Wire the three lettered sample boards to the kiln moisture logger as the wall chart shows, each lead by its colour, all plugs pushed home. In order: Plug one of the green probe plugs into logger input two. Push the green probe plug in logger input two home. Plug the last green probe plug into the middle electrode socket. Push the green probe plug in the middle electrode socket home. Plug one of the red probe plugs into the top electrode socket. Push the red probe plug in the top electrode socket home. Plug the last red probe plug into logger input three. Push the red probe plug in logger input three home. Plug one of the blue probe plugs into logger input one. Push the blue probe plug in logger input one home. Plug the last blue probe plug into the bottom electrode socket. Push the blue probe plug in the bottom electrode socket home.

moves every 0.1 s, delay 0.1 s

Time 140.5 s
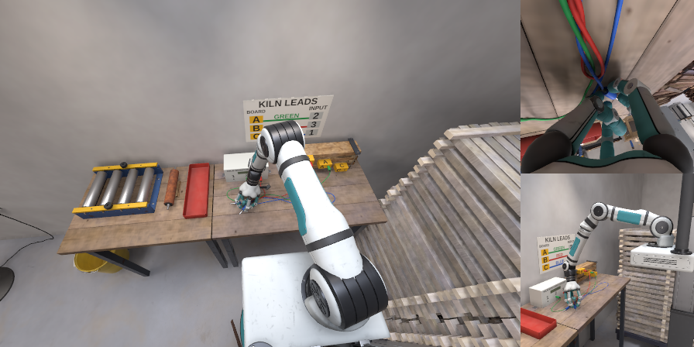C554 R481737373476590463449456426038t500528600i514495647m516521646r485521646l487496645e514594345

R499481501i494502497l506502497
R498480502i493503497l507502496
R497483503i492503497l508502496
R498490502i492503497
Rl507501497
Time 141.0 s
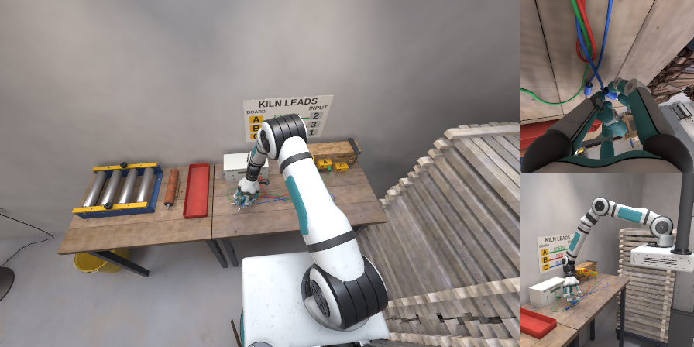C554 R479728374476590463449456426038t500528600i514496647m516521646r485521646l488498645e514587343

hold
hold
Ri490502496m502503500r497504500l510501496
Ri486503492l514502491
hold
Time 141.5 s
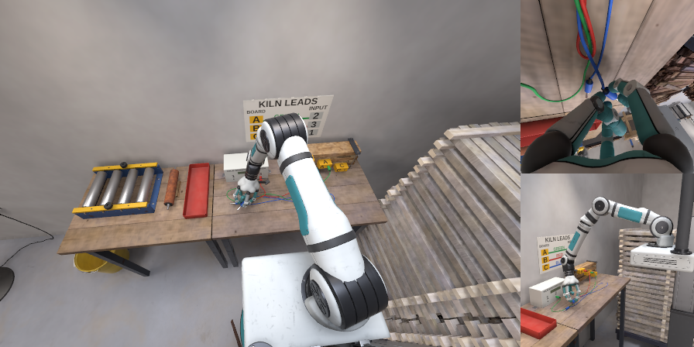C554 R479728374476590463449456426039t500528600i514497648m516522646r484522646l489498645e514587343

Ri485503491
Rl511500493
Rl510499494
hold
hold
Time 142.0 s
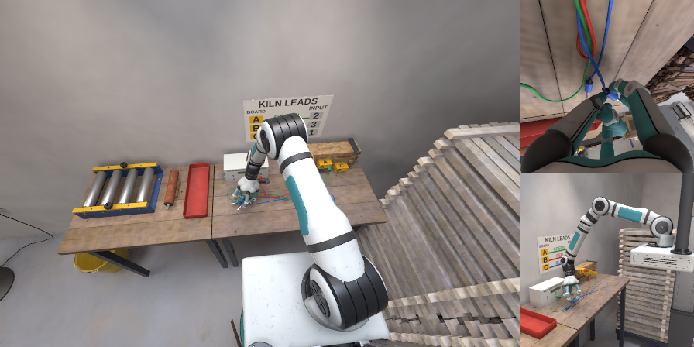C554 R479728374476590463449456426043t500528600i515498648m518524646r482525647l490500644e514587343

hold
hold
R501495500500508503500
R501491500499516506500
R501490500498518506500
R500493501498518506500
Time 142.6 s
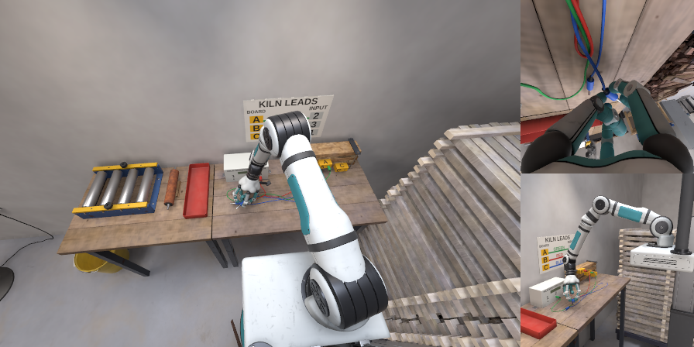C554 R479726374468588466443453432043t500528600i514498647m518524646r482525647l490500644e517585343

R498495503499518506500
R497496504499518506500
R496496503498519505500
R497497502498519505500
R497498503499518505500
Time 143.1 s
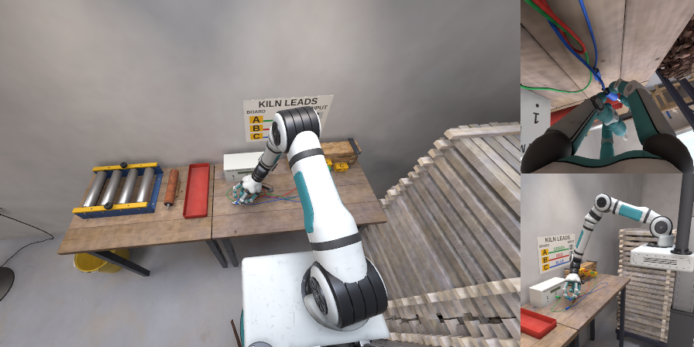C554 R476724376449583478429445457043t500528600i514498647m518524646r482525647l490500644e521582343

R497498503499519504500
R496498503499519503500
R496498503499519503500
R496499502499519503500
R496499502500519502500
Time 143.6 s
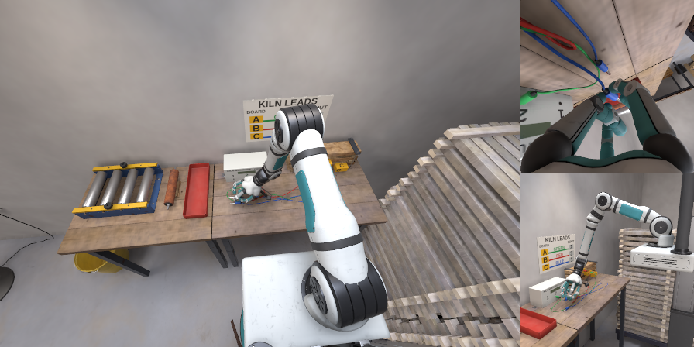C554 R473723379439579496422439485043t500528600i514498647m518524646r482525647l490500644e523580342

R495498503500519501500
R495498503501519500500
R495498503501519499500
R495499503502519499500
R494499504502519498500
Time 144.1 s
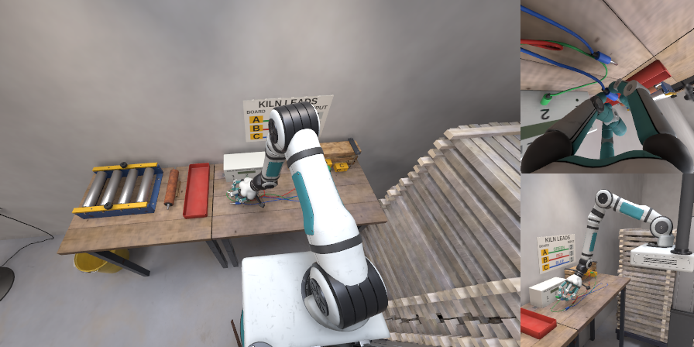C554 R471723382441578518422438513043t500528600i514498647m518524646r482525647l490500644e518577340

R494499504502519496500
R494499504502519495500
R494499504502519495500
R494499504502518495500
R494500504502518495500
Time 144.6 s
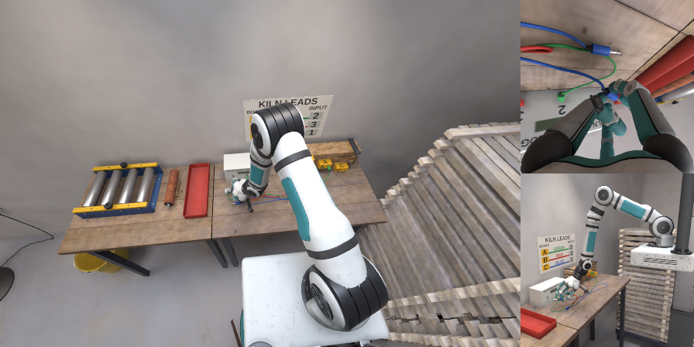C554 R467723385457581539427443538043t500528600i514498647m518524646r482525647l490500644e508575334

R494501505501518496500
R494501505500518496500
R495501505499518497500
R495501504498518499500
R496502504497517500500
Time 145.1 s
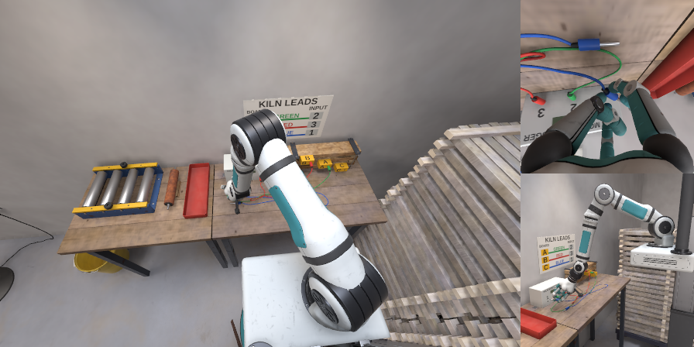C554 R464724388478583550440448560043t500528600i514498647m518524646r482525647l490500644e498576329

R496503505495517501500
R496504505494518502500
R496504505494518504500
R498505504494518505500
R499506504493517506500
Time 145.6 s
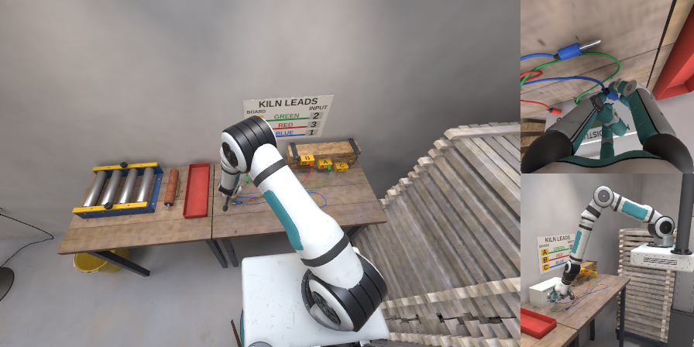C554 R462727391492588547464453581043t500528600i514498647m518524646r482525647l490500644e494579328

R500509504494515506500
R500512504496510504500
R501511503498506502500
R501506501
hold
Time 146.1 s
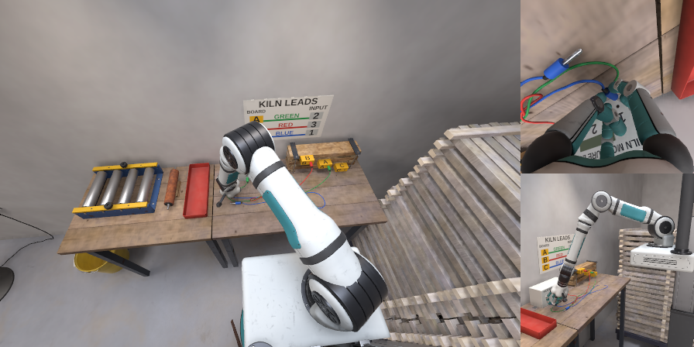C554 R461733393495591540487459590043t500528600i514498647m518524646r482525647l490500644e493585330

R502499498
hold
hold
hold
Rm495494500r504494500
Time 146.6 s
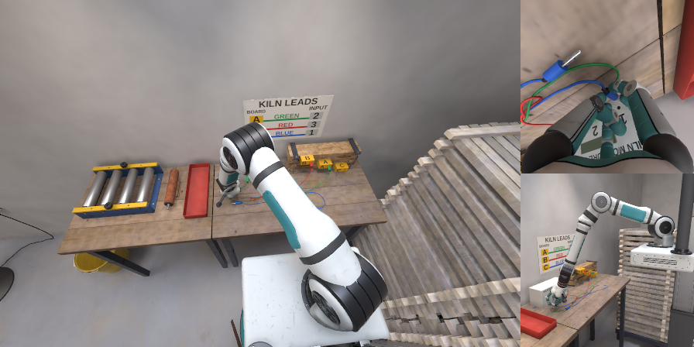C554 R461733394495591541488459590043t500528600i514498647m518524646r482525647l490500644e493585330

hold
Rm496495500r504494500
hold
hold
hold
hold
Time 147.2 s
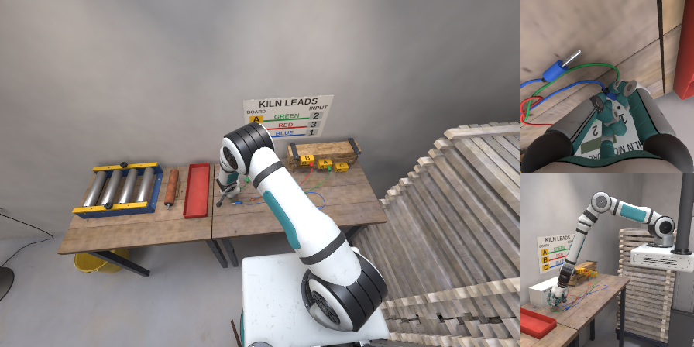C554 R461733394495591541488459590033t500528600i514498647m513519647r487518647l490500644e493585331

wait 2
R505498502500501501500
R508497504
R510497506499501500500
R508497506499501500500
R505498507500501500500
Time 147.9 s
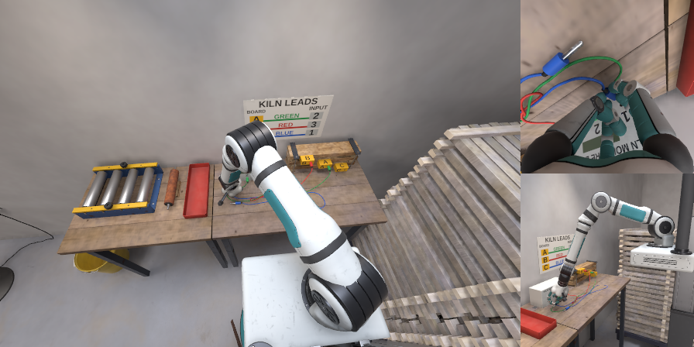C554 R464732396495592540489460591033t500528600i514498647m513518647r487518647l490500644e495585332

R502498508
R500498509
R500498510
R501498510
R500497509
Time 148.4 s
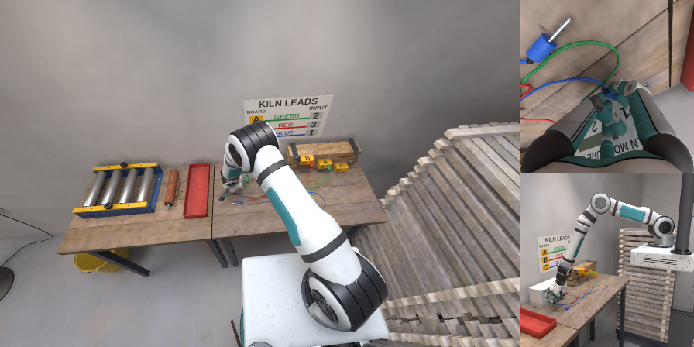C554 R464732401495592540490460591033t500528600i514498647m513518647r487518647l490500644e496586333

R500497506
hold
hold
hold
hold
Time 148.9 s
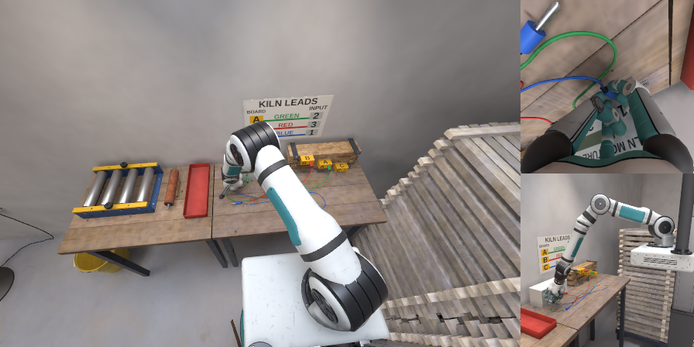C554 R464732403495592540490460591033t500528600i514495648m513518647r487518647l490498644e497587334

Ri504499499l494498500
Ri506498500
Ri507498500l494498500
Ri507498501l493498500
Ri503499500l492497501
Rl494498502
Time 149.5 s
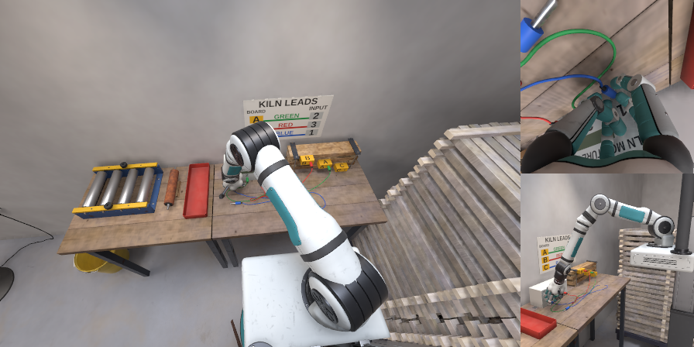C554 R464732403495592540490460591033t500528600i522493648m513518647r487518647l482495643e497587334

Ri499500499l498498502
R501499499l500499502
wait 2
R502500497503500500500
R502500494505500500500
R502500493506501501500
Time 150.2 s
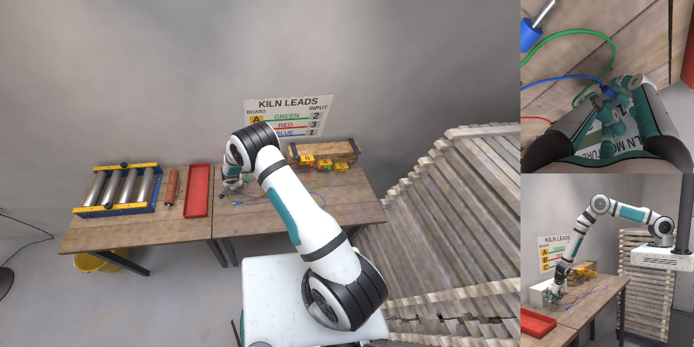C554 R464732403496591541490458590033t500528600i521493647m513518647r487518647l478493646e497587334

R501501493507501501500m500499500
R501501493509500501500
R501501491510500501500
R500500492508500502500
hold
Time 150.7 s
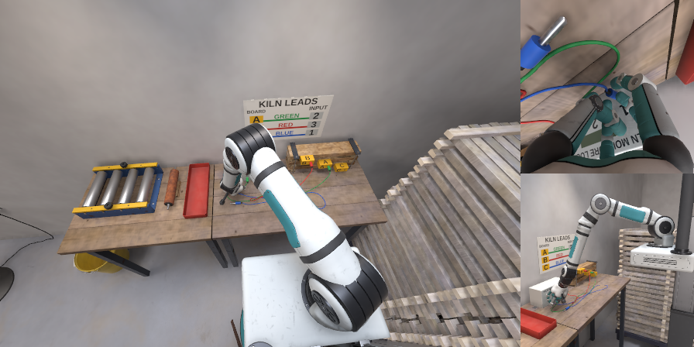C554 R464733400495584554491446584033t500528600i521493647m513518647r487518647l478493646e494587332

hold
R501499500
hold
Ri494502500l507502500
hold
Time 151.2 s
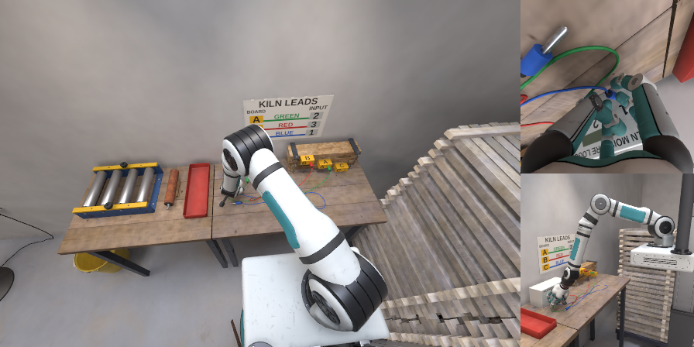C554 R464733399494582557492443582033t500528600i521493647m513518647r487518647l478493646e493587331

Ri494502500
Ri494502500l507502500
Ri494502500l507502500
Ri494502499l507502499
Ri495502500l505502500
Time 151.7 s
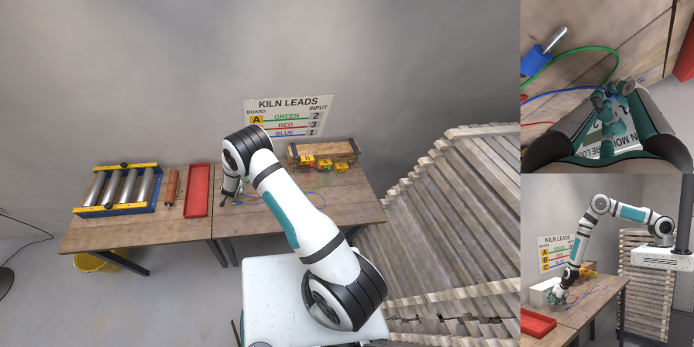C554 R464733399494582557492443582033t500528600i512496647m513518647r487518647l489496647e493587331

Rl504502500
R501499499501500500500i497501499l506502499
Rl508503497
Rl510504495
Rl510504494
